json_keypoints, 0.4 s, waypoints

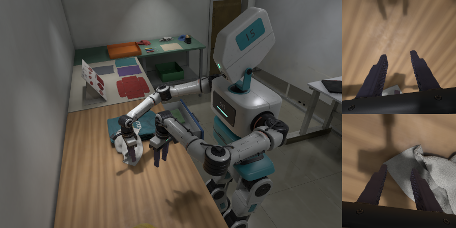R 588 -234 851, 0 0 -100, 15 -99 0, 47. L 477 11 1003, 12 -6 -99, 83 55 7, 46. Base. Camera 664 809 1822, -25 -79 -56, -94 33 -4
{"right": {"points": [588.5, -233.7, 970.5, 583.2, -201.2, 850.4, 593.3, -267.4, 850.7]}, "left": {"points": [462.1, 18.3, 1121.8, 504.0, 29.5, 1005.2, 449.3, -6.7, 1000.6]}, "base": [0.0, 0.0, 0.000]}

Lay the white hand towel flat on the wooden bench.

{"right": {"points": [588.4, -238.8, 937.6, 584.8, -205.8, 817.6, 592.6, -272.3, 817.7]}, "base": [-0.1, 0.0, 0.000]}
